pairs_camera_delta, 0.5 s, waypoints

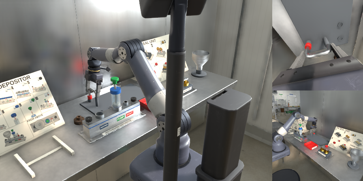R -249 10 1467, -11 94 32, 68 31 -66, 88. Base. Camera 1647, -2 -89 -45

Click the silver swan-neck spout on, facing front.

position x=+0 y=-6 z=-4 grip=-12 | base forward=+0 left=+0 turn_left=+0.0
